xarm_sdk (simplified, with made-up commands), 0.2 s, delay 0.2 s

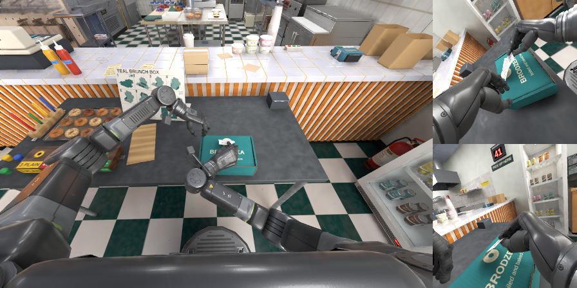R 455 -61 165, 88 -19 -44, 1 -91 41, 0, tips 12 43 123, 21 49 125, 4 53 125, -13 49 121, -27 49 109. L 518 68 168, 0 -4 -100, -4 100 -4, 19, tips 15 -30 124, 21 -64 126, 4 -64 125, -12 -65 122, -27 -67 109. Base. Head -1 51. Camera 69 0 656, 62 -1 -78, -2 -100 0
right.set_servo_cartesian([455.0, -60.8, 165.1, 137.0, -52.8, 37.2])
right.set_gripper_position(0)
right.move_thumb(12.1, 42.5, 123.5)
right.move_index(21.2, 48.6, 125.1)
right.move_middle(3.5, 53.3, 125.2)
right.move_ring(-12.6, 48.6, 121.4)
right.move_little(-27.3, 48.8, 109.4)
left.set_servo_cartesian([517.7, 68.5, 167.6, -177.9, -0.2, -177.6])
left.set_gripper_position(171)
left.move_thumb(14.7, -29.7, 124.5)
left.move_index(21.0, -63.7, 125.7)
left.move_middle(4.1, -64.4, 125.0)
left.move_ring(-12.1, -64.8, 121.9)
left.move_little(-27.3, -67.1, 109.3)
base.move(0.0, 0.0, 0.0)
head.move(-1.2, 51.2)

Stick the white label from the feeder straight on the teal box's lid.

right.set_servo_cartesian([442.9, -63.5, 144.8, 131.1, -56.5, 44.1])
right.move_thumb(16.1, 46.5, 122.5)
right.move_index(20.2, 45.0, 123.8)
right.move_middle(3.7, 51.6, 124.3)
right.move_ring(-12.6, 49.0, 121.4)
right.move_little(-28.0, 49.1, 109.3)
left.set_servo_cartesian([517.6, 67.3, 167.5, -177.9, -0.3, -177.6])
left.set_gripper_position(173)
left.move_thumb(14.8, -29.4, 124.5)
left.move_index(21.0, -63.9, 125.8)
left.move_middle(4.1, -64.5, 125.1)
left.move_little(-27.3, -66.9, 109.3)
base.move(0.2, -0.2, 0.0)
head.move(-1.1, 51.2)
